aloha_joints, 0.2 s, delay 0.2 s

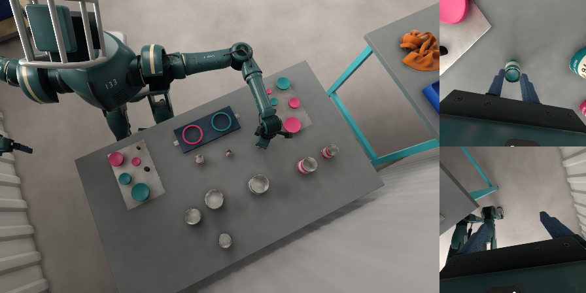R joints 24 120 -24 130 -67 75 -156, 281 -399 168, 0 0 -100, 0 -100 0, 110. L joints 104 101 -105 89 -93 88 -131, 300 620 74, 0 1 -100, 87 -49 0, 34. Torso joints 330. Base. Camera 590 399 1146, -25 3 -97, 9 100 0
[1.814, 1.770, -1.832, 1.553, -1.624, 1.545, -2.292, 0.31, 0.417, 2.090, -0.426, 2.263, -1.172, 1.309, -2.719, 1.00, 0.330, 0.000, 0.000, 0.000]

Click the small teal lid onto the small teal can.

[1.839, 1.833, -1.792, 1.602, -1.670, 1.590, -2.290, 0.31, 0.418, 2.091, -0.426, 2.264, -1.171, 1.310, -2.719, 1.00, 0.329, 0.000, 0.000, 0.000]
